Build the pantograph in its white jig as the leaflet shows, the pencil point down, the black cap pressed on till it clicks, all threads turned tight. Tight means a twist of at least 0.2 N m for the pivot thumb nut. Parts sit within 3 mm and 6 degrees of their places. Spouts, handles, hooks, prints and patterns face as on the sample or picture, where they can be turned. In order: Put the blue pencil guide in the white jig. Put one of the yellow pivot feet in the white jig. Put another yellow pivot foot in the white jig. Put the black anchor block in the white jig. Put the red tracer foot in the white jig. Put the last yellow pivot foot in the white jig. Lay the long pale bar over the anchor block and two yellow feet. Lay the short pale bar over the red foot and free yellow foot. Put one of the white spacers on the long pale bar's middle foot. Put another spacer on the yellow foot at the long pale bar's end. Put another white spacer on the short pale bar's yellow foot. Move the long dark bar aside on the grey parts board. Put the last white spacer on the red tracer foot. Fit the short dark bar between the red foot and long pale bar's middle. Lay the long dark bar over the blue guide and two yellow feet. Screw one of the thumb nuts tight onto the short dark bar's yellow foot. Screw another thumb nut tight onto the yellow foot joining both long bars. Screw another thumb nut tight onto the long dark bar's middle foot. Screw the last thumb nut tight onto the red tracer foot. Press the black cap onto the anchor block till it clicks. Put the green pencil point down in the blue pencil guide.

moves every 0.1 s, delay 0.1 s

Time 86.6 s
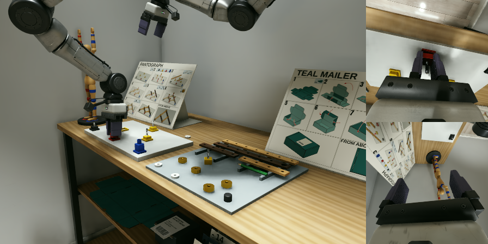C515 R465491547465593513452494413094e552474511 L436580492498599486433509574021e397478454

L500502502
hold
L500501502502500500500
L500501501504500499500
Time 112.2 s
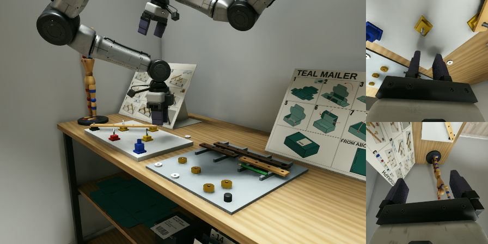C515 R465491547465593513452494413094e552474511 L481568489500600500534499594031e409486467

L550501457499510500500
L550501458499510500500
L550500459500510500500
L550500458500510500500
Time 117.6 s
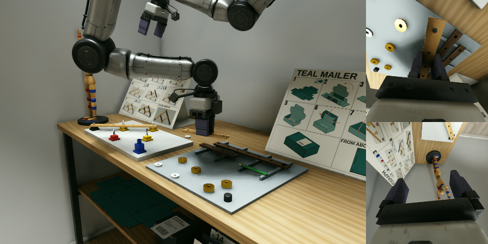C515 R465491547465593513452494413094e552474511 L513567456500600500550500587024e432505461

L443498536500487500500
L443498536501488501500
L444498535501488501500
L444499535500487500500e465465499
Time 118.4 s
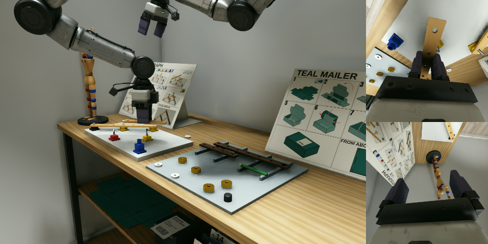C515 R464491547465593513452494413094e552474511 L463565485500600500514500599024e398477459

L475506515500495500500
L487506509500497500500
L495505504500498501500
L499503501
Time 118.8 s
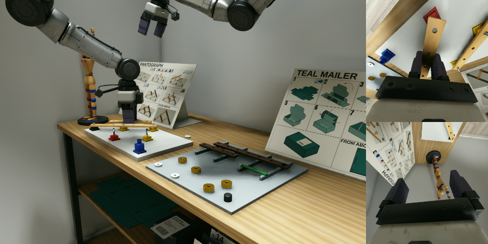C515 R465491547465593513452494413094e552474511 L452567491500600500506500600024e395473458

hold
hold
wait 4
L500501500
L500503500500500499500
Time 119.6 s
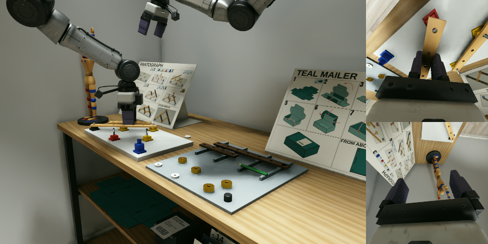C515 R465491547465593513452494413094e552474511 L451568492500600500505500600024e395473458

L501506499
L501507499
L500508499
L500507500
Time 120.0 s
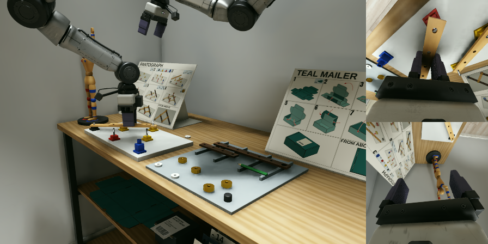C515 R465491547465593513452494413094e552474511 L451570491501600500505500600024e396474458

L500507500
L500509500
L500511500
L500512500
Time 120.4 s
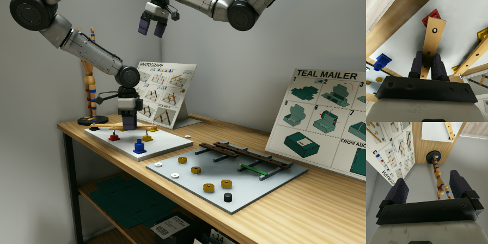C515 R465491547465593513452494413094e552474511 L451574491500600500505500600024e397476458

L500511500
L500508500
L500505500
hold
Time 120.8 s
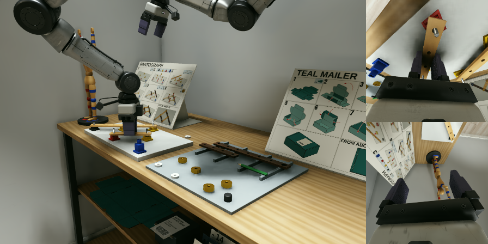C515 R465491547465593513452494413094e552474511 L451578491500600500505500600024e399479458

L500501500
hold
hold
L500500500500500500510
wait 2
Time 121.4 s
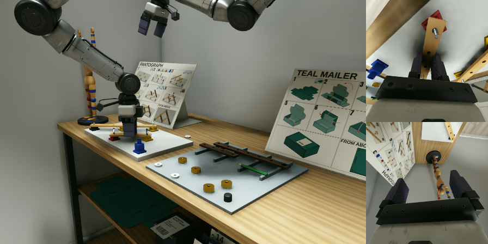C515 R465491547465593513452494413094e552474511 L451579491500600500505500600024e399479458

hold
hold
hold
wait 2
L500497500
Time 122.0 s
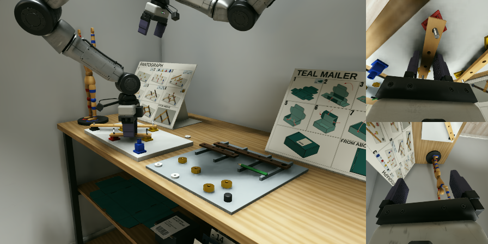C515 R465491547465593513452494413094e552474511 L451579491500600500505500600034e399479458

L501494500
L503489501
L508485503
L517484506
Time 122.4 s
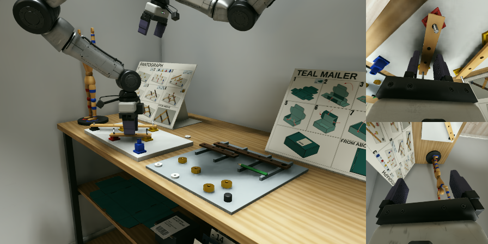C515 R465491547465593513452494413094e552474511 L452576492500600500505500600034e399478458

L527486510
L540490513
L549494516e528518524
L556497519
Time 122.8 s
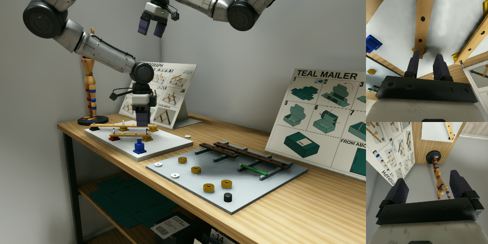C515 R464491547465593513452494413094e552474511 L466570497500600500505500600034e402481463

L559499520500501500500
L557501519
L553503517
L543507515
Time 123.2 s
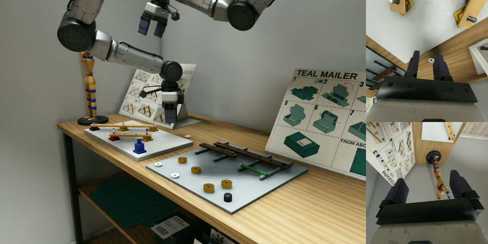C515 R465491547465593513452494413094e552474511 L490570506500600500506500600034e419490475

L534510511
L521512507
L512513503
L504510501
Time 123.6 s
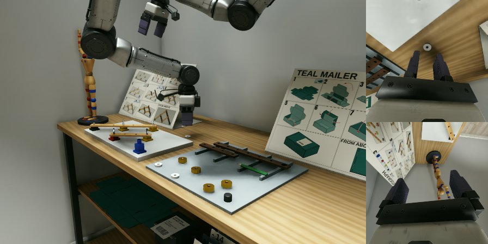C515 R465491547465593513452494413094e552474511 L503575511500600500506500600034e433496480

L501506500
L499503501
hold
L500500500
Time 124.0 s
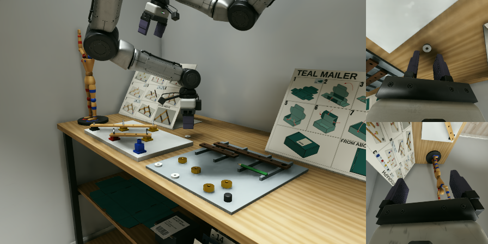C515 R465491547465593513452494413094e552474511 L503577511500600500506500600034e435497480

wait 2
L499504500
L499508500
L498513499
L499517499
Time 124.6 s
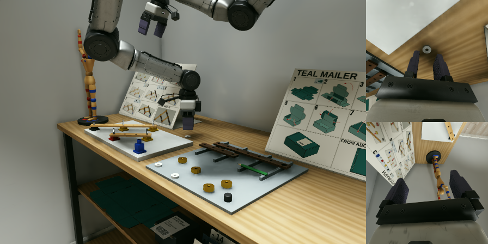C515 R465491547465593513452494413094e552474511 L503579511500600500506500600034e436498480

L499518499500500501500
L500515500
L500510500
L499505500
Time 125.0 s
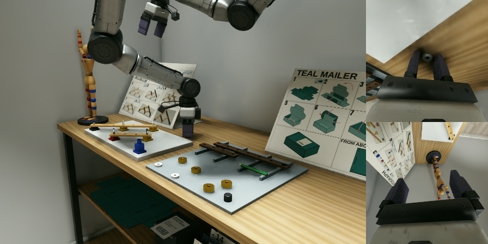C515 R465491547465593513452494413094e552474511 L503586510500600500506500600034e439500479

L500502500
hold
hold
L500500500500500500467
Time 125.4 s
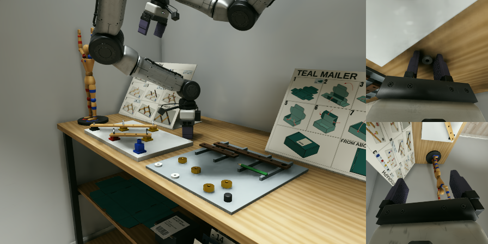C515 R465491547465593513452494413094e552474511 L503588511499600500506500600034e440500479

hold
hold
hold
hold
hold
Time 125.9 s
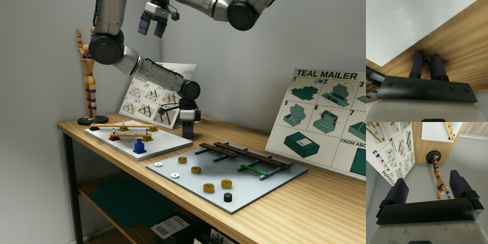C515 R465491547465593513452494413094e552474511 L503588510499600500506500600022e440500479

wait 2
L500496500
L500492500
L500486500
L499480500
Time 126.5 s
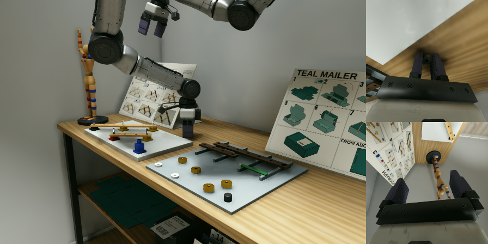C515 R465491547465593513452494413094e552474511 L503586510500600500506500600021e439500479

L497474501e485490506
L492471502e482487507
L483473504500500500500
L472477506
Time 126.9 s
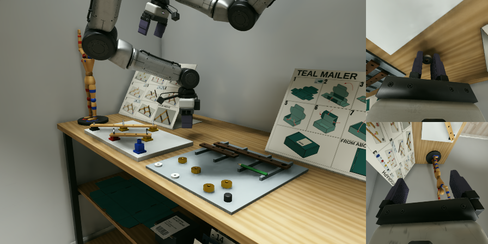C515 R465491547465593513452494413094e552474511 L501575511499600500506500600021e433496481

L459484509
L449489512
L441494513
L437496513
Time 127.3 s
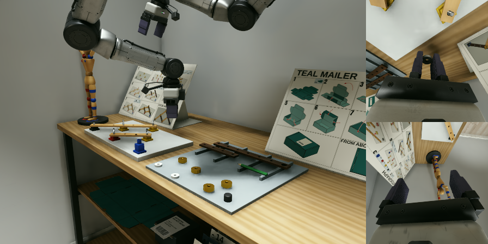C515 R465491547465593513452494413094e552474511 L485568514500600500506500600021e419488478

L436497514
L437497514
L443499513
L450502511
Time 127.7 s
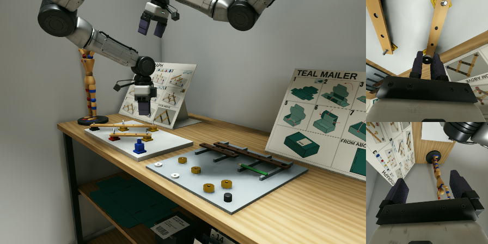C515 R465491547465593513452494413094e552474511 L457566519500600500506500600021e405478472

L462504508
L473505505
L486505503
L494505501
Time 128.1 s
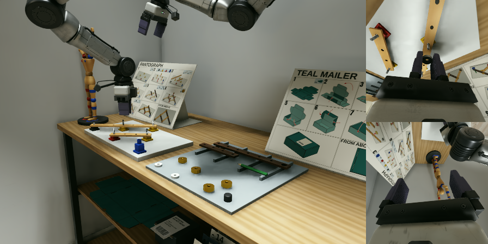C515 R465491547465593513452494413094e552474511 L440567522500600500506500600021e400473469

hold
hold
hold
hold
hold
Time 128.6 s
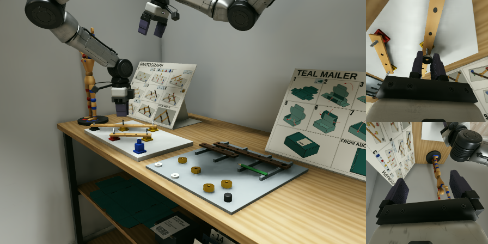C515 R465491547465593513452494413094e552474511 L438569522500600500506500600021e400474469

L500502500
L500504500
L500506500
L501508500
L500509500
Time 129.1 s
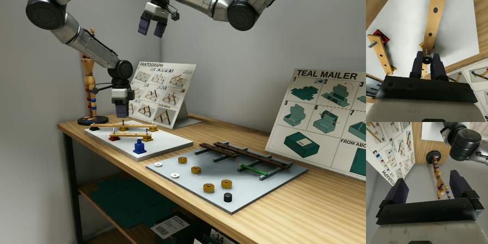C515 R465491547465593513452494413094e552474511 L438570522500600500506500600021e401474469

L500508500
L500508500
L500510500e505503505
L500511500
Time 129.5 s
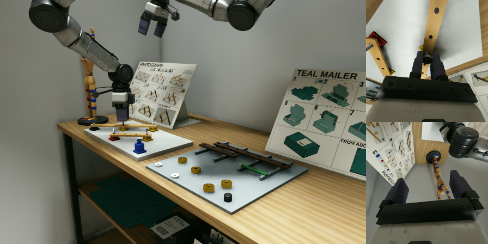C515 R465491547465593513452494413094e552474511 L438574522500600500506500600021e402476470

L500509501
L500506500
L500503500
hold
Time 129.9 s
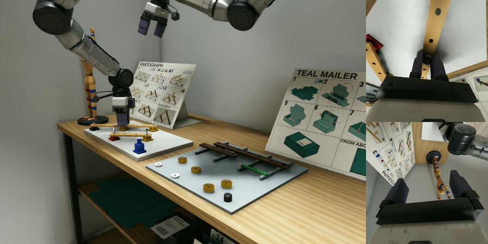C515 R465491547465593513452494413094e552474511 L438578522500600500506500600021e404478471

hold
L500500500
hold
hold
L500500500500500500510
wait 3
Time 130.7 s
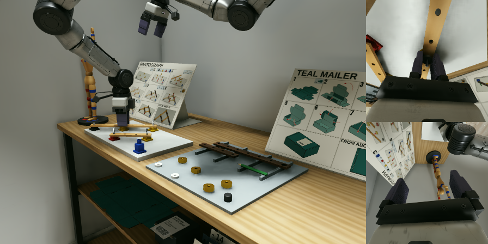C515 R465491547465593513452494413094e552474511 L438578522500600500506500600024e404478471

hold
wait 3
L500497500
L500494500
L500488500
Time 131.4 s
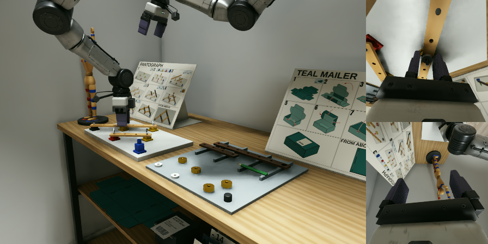C515 R465491547465593513452494413094e552474511 L438577522500600500506500600031e404478471

L500482499
L503479493
L507479485
L512484475
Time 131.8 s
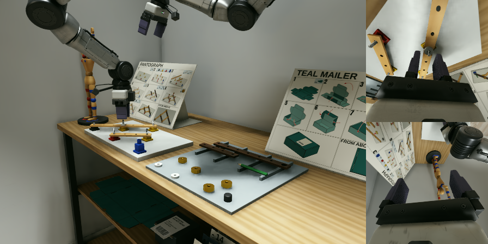C515 R465491547465593513452494413094e552474511 L439569520500600500506500600031e401474469

L516490466
L521497455
L525502448
L527505444
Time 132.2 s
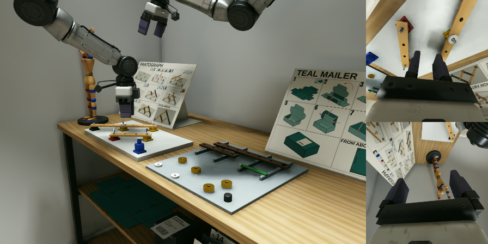C515 R465491547465593513452494413094e552474511 L448566504500600500506500600031e396472463

L527505444
L527505444
L528505444
L528505443
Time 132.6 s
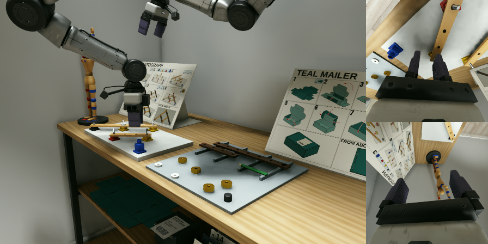C515 R465491547465593513452494413094e552474511 L460568481499600500506500600031e397477454

L527505444e508517483
L527505444
L526506446
L524507450
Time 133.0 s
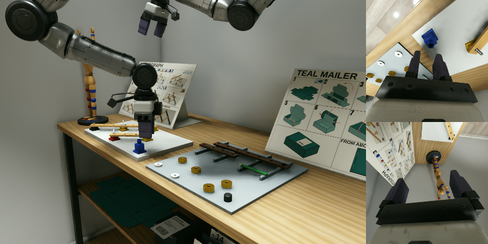C515 R465491547465593513452494413094e552474511 L473570457500600500506500600031e401484447

L520509457
L515509468
L511508478
L506506488
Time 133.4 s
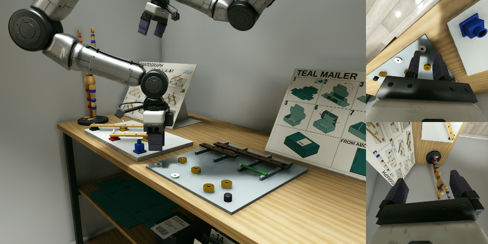C515 R465491547465593513452494413094e552474511 L481574440500600500506500600031e407492438

L502505496
L500503499
L500501500
hold
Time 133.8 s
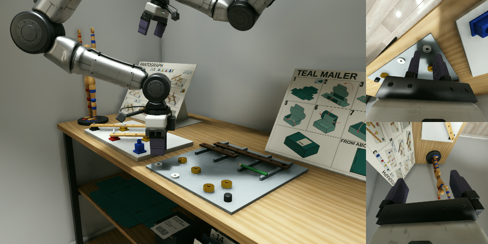C515 R465491547465593513452494413094e552474511 L482575438500600500506500600031e409494436

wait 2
L500503500
L499507500
L499513500
L499517500
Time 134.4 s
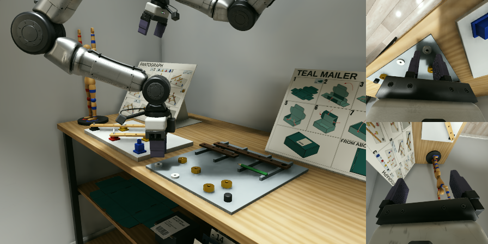C515 R465491547465593513452494413094e552474511 L482577438500600500506500600031e409494436

L500518500500500499500
L499515500
L499510500
L500505500
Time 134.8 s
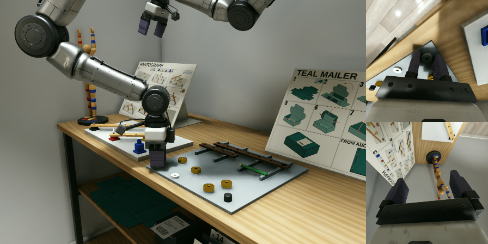C515 R465491547465593513452494413094e552474511 L482585438500600500506500600031e411496436

hold
hold
L500500500500500500469
hold
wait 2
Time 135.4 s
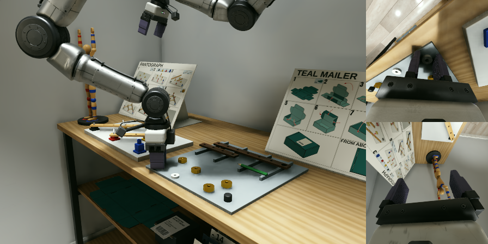C515 R465491547465593513452494413094e552474511 L482585438501600500506500600031e412497436

hold
hold
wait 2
L500497500
L500492500
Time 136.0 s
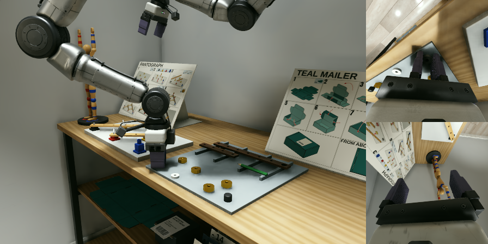C515 R465491547465593513452494413094e552474511 L482585438501600500506500600021e412497436

L499486500e495495504
L500480501
L499475506
L498472511
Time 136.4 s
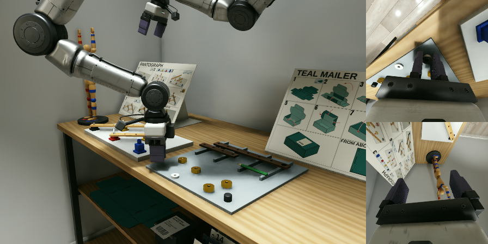C515 R465491547465593513452494413094e552474511 L482579438501600500506500600021e410495437

L497475523
L496481535
L494488548
L492493557
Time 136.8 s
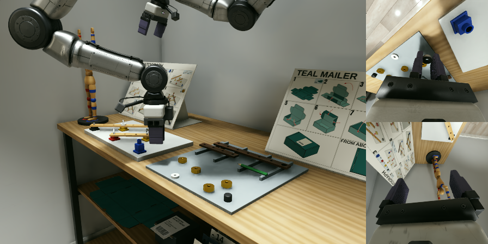C515 R465491547465593513452494413094e552474511 L480569447501600500506500600021e405490442

L492496562
L492496565
L492497566
L492497565e505492533
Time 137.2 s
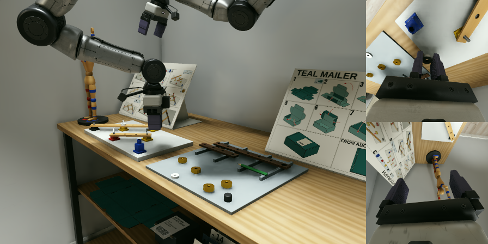C515 R465491547465593513452494413094e552474511 L476567473500600500506500600021e404487453

L492497565500500501500
L491497564
L492499559
L493502551
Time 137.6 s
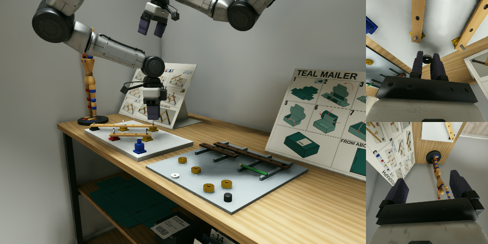C515 R465491547465593513452494413094e552474511 L471565501500600500506500600021e407483467

L495504539
L497505527
L498506515
L499505506
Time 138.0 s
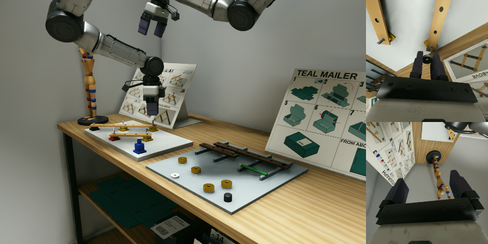C515 R465491547465593513452494413094e552474511 L468567519500600500506500600021e411483475

L500503501
hold
hold
hold
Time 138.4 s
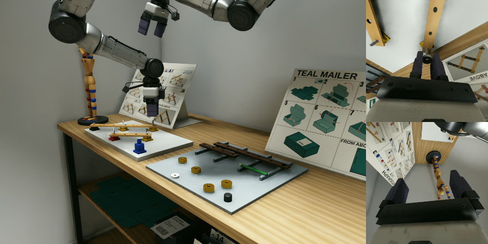C515 R465491547465593513452494413094e552474511 L468568521500600500506500600021e412484476

hold
L499502500
L499504500
L500506500500500499500
L501508500
L500508500
